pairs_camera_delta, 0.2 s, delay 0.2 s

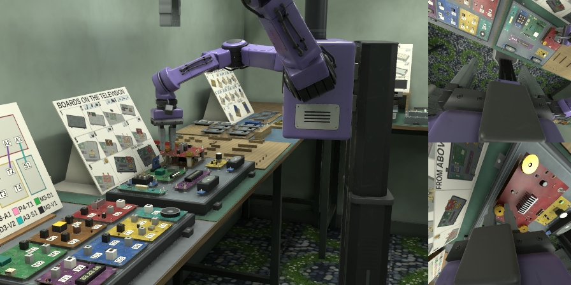R -151 12 1745, 0 98 21, 94 -7 33, 21. L -106 -294 1309, -1 98 21, 13 -21 97, 94. Base. Camera 1275, 1 -98 -21

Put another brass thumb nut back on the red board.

R: position x=+0 y=+2 z=+0 rotation rx=+0.0 ry=+0.2 rz=+0.1 grip=+12 | L: position x=-1 y=+0 z=+0 | base forward=+0 left=+0 turn_left=+0.0
